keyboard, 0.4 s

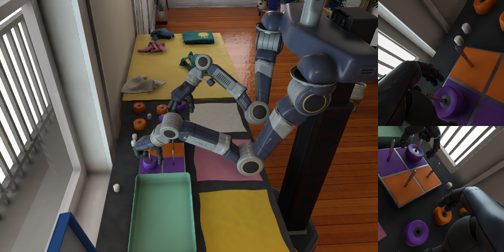R -29 727 1069, 0 100 0, -88 0 -48, 77, tips 15 0 124, 24 93 126, 6 93 125, -10 40 66, -22 39 60. L -150 789 849, 0 100 0, 88 0 -48, 75, tips 14 -2 124, 24 -91 126, 6 -91 125, -10 -40 66, -21 -39 59. Base. Camera 848, 0 60 80, 100 0 0

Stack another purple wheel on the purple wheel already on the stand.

R> f7 L> d1 r56 s2 x1
